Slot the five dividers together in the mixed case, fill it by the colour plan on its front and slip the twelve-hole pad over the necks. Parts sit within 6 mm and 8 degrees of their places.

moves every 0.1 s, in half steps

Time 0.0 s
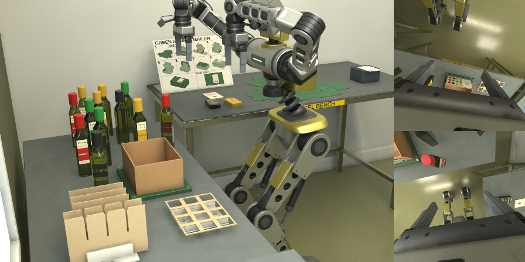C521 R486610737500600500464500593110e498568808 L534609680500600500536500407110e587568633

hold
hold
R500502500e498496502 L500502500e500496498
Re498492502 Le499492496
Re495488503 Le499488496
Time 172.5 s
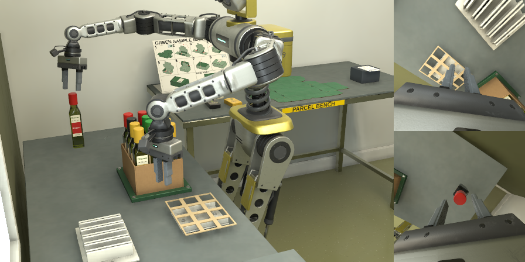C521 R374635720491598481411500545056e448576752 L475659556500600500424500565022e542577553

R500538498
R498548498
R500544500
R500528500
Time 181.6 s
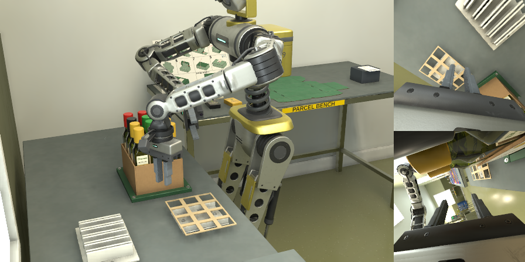C521 R498649626515523404508597525056e450610738 L475659556500600500424500565022e542577553

R527558411504522488500
R517566416507524495500
R498580429512524502500
R480590442515520508500
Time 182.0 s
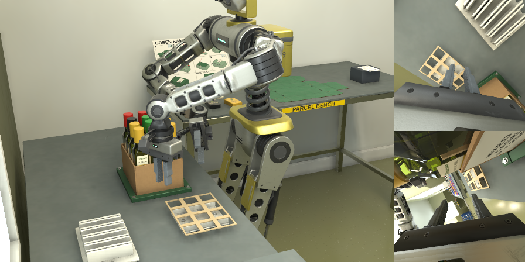C521 R500665610499529404515595529056e458623718 L475659556500600500424500565022e542577553

R468598457518518515500
R465598466519516519500
R478586470516512515500
R492570473511508510500
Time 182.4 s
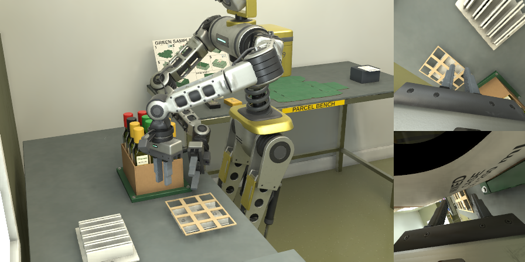C521 R494684602485539409508592539056e466629707 L475659556500600500424500565022e542577553

R501550480
R504532486
R503524490e512504486
Re508502487
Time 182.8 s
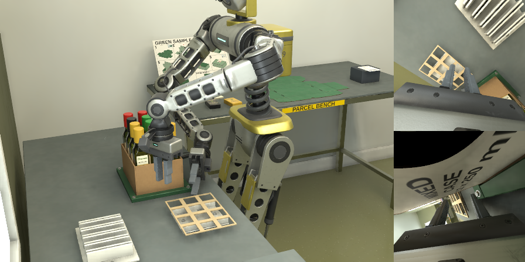C521 R494688601483540410506592539052e470631704 L475658557500600499424500565022e542577553

hold
hold
R503518490502498498463
R504514488
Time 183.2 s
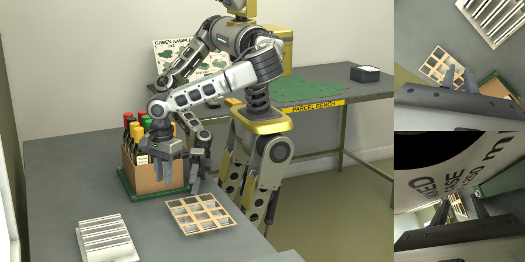C521 R494689601484542411507591541035e470630704 L475659556500600500424500565022e542577553

R502508488500500498500
R501486496
R499490504
hold
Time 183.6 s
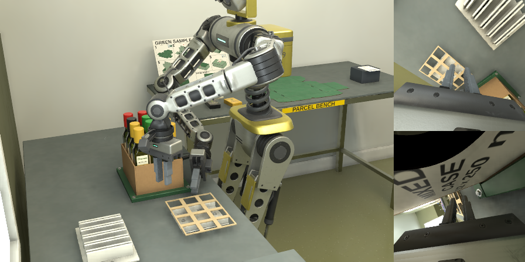C521 R495688600484541410507591540015e470631703 L475658556500600500424500565022e543577553

hold
hold
R501508496
R501516490
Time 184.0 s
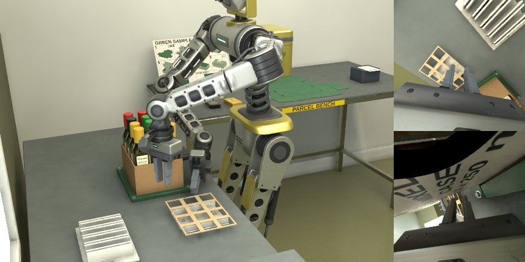C521 R494689599484541410507591540015e471631703 L475658556500600500424500565022e542577553

R507516481
R508510475e524514489
R510504473e526516490
R510500475498500500500e522512491
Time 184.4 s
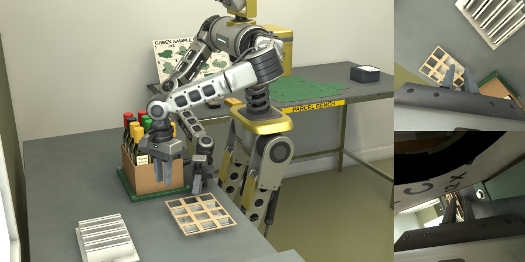C521 R496691594484541410507591540015e476634700 L475658556500600500424500565022e542577553

R506494485491498503500e518512499
R501488494485498508500e513514510
R500484498482498510500e510516512
R500482498482500510500
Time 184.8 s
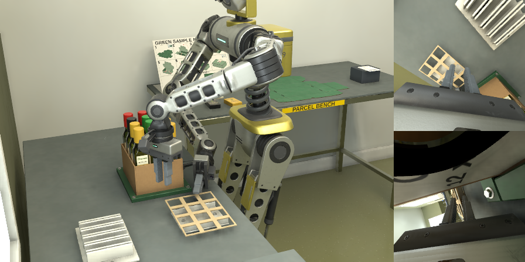C521 R497688592483530406502595530015e479637701 L475659556500600500424500565022e542577553

R500482498482500510500
R500482498482498510500
R500484500485498508500
R500488500487500506500
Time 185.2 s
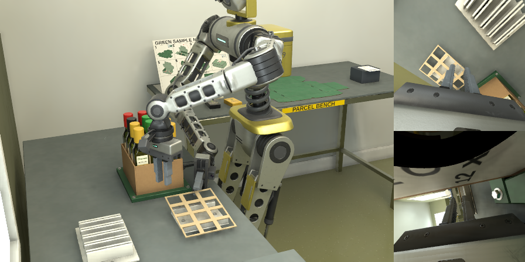C521 R497685592482517403495598519015e481639702 L475659556500600500424500565022e542577553

hold
hold
hold
R500500500500500500485
hold
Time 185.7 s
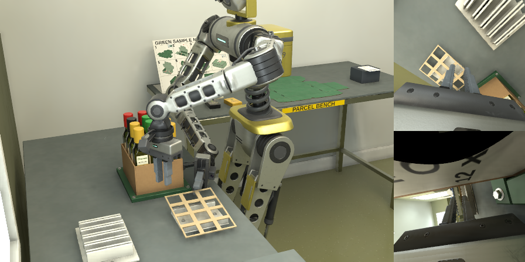C521 R497684592482515403494598516003e481639702 L475659556500600500424500565022e542577553

hold
hold
R500498500
R500488500
R500474500
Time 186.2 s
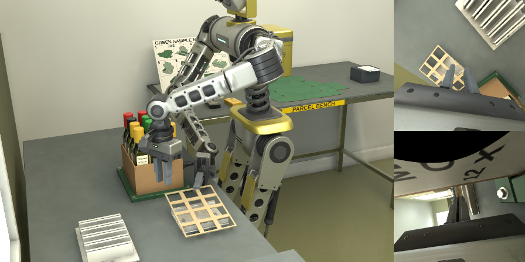C521 R497682592482515403495598517002e481639702 L475659556500600500424500565022e542577553

R499458504
R499444510498500500500e467482515
R497426522496500499500e456476524
R495412534496500499500e449472533
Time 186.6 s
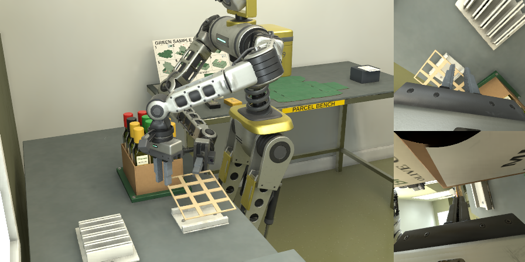C521 R496669595482514403495599515002e474636706 L475659556500600500424500565022e542577553

R496404542496500499500e448468537
R496402544496500499500e450464535
R495402548496500499500e454462536
R494404552496500499500e456460538
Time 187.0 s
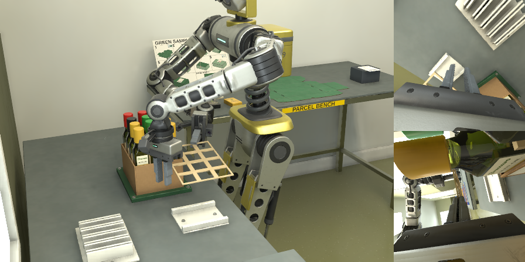C521 R495648606482512402496599513002e463628714 L475659556500600500424500565022e542577553

R493410560496500499500e459462544
R490420567494500499500e463464555
R482438580494500499500e471468575
R473456589494500497500e478470596
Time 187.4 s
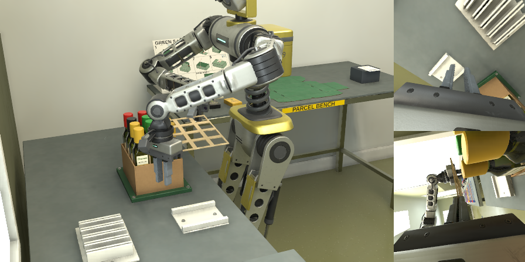C521 R492633622482510402496599510002e455620726 L475659556500600500424500565022e542577553

R454474590e483466613
R439484586496500499500e494458622
R428490578496500499500e506454624
R422492573
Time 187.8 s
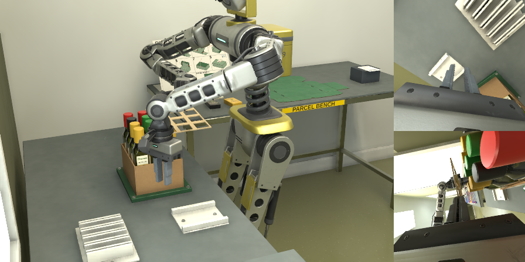C521 R479629640482507402497600508002e453611752 L475658556500600500424500565022e542577553

R417494569498500500500
R416496564
R420502559498500500500
R430510552
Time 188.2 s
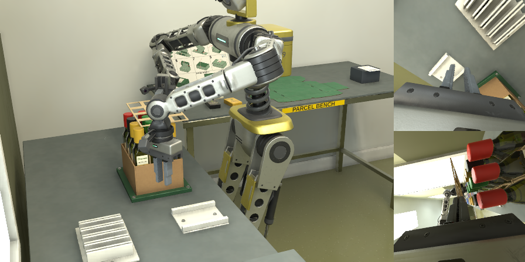C521 R462629653482506402497600507002e462604774 L475659556500600500424500565022e542577553

R450518537
R473520520
R489512506
hold
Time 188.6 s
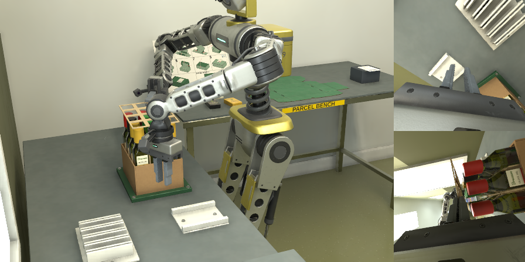C521 R456632657482506402497600507002e467605780 L475659556500600500424500565022e542577553

hold
hold
R501504504
R501510506
R499516504
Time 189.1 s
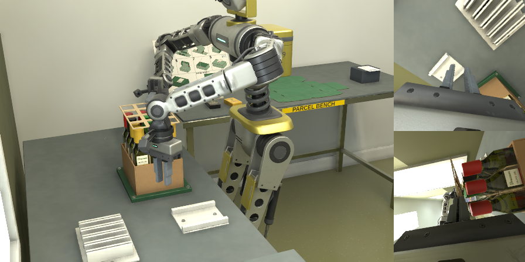C521 R456633658482506402497600507002e467605780 L475659556500600500424500565022e542577553

R498518502
R500518502
R500518500
R500518500
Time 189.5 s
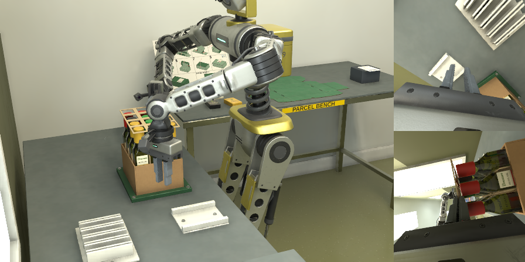C521 R456637658482506402497600507002e467607779 L475659556500600500424500565022e542577553

R500518500
R500520500e495504493
R500524500e493504491
R500526500
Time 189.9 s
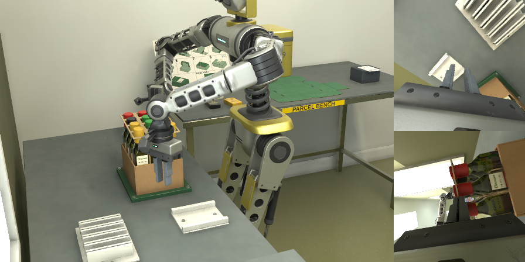C521 R456641658482506402497600507002e466608778 L475659556500600500424500565022e542577553

R500528500
R500530500
R500530500
R500528500502502498500
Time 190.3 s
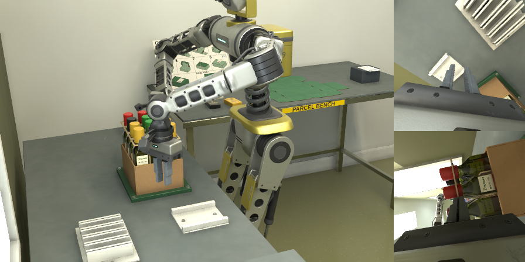C521 R456647658482506402497600507002e466610776 L475659556500600500424500565022e542577553

R500520500
R500510502502500500500
R500504502
hold
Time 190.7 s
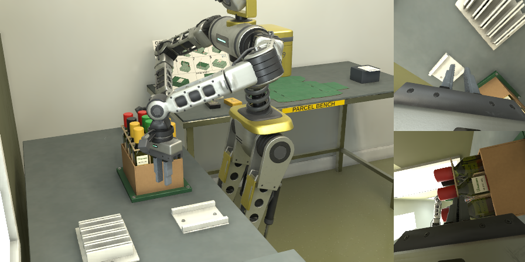C521 R456650658482507402498600508002e466611776 L475659556500600500424500565022e542577553

hold
R500500500500500500510
hold
hold
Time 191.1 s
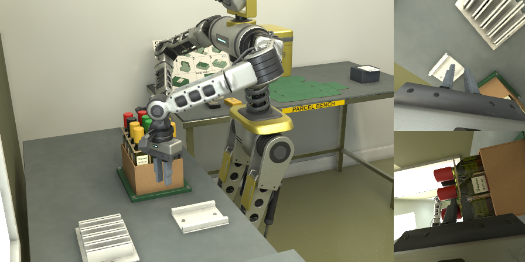C521 R456650658482507402498600508012e466611776 L475659556500600500424500565022e542577553

R500502502
R497506506
R497508508
R497508510
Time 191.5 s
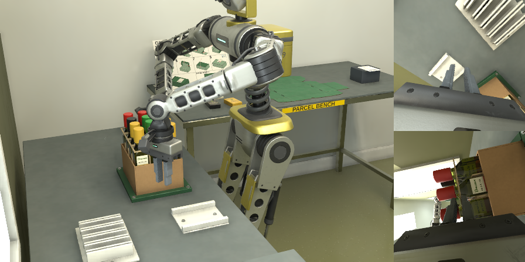C521 R456651659482507402498600508012e466611776 L475659556500600500424500565022e542577553

R496510512
R494510515
R490508527
R487504536
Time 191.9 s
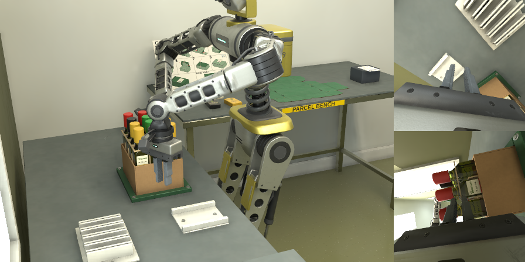C521 R454653663482507402498600508012e467609777 L475659556500600500424500565022e542577553

R487502536
R490500527
R496500514
hold
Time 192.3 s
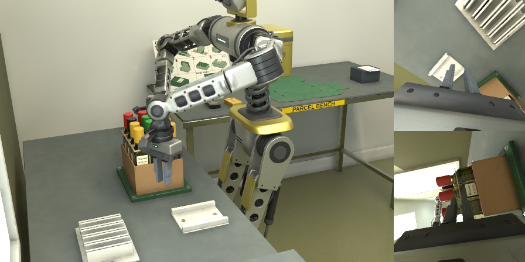C521 R452653669482507402498600508012e468606781 L475659556500600500424500565022e542577553

hold
R501494506500500500538
R502486514
R506474529
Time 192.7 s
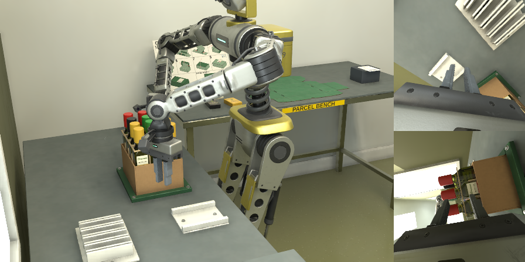C521 R453651671482507402498600508050e469605782 L475659556500600500424500565022e542577553

R508464542
R508456552
R508452554
R508454552
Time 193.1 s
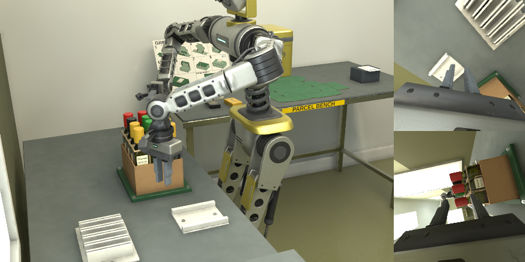C521 R454642682482508402498600508050e476596791 L475659556500600500424500565022e542577553

R509458546
R507470533
R503482521
R501492508
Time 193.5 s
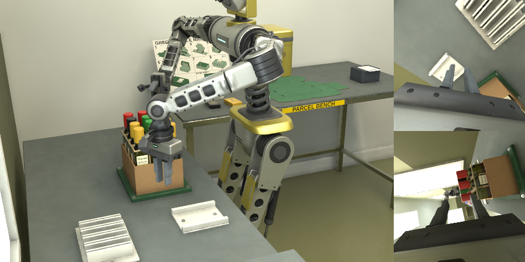C521 R456636689482508402498600508050e485589797 L475659556500600500424500565022e542577553

hold
hold
R500500500
hold
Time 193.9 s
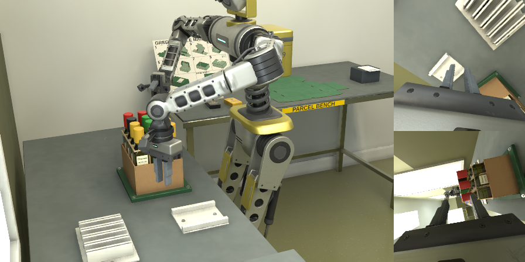C521 R456636689482507402498600508050e485589798 L475659556500600500424500565022e542577553

hold
hold
hold
hold
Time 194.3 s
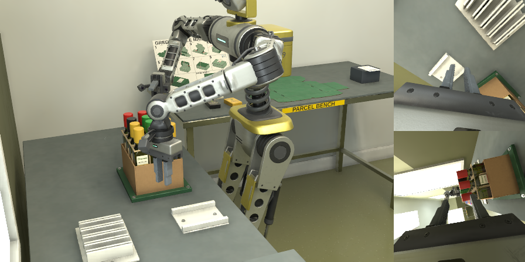C521 R456636689482507402498600508050e485589798 L475659556500600500424500565022e542577553

done
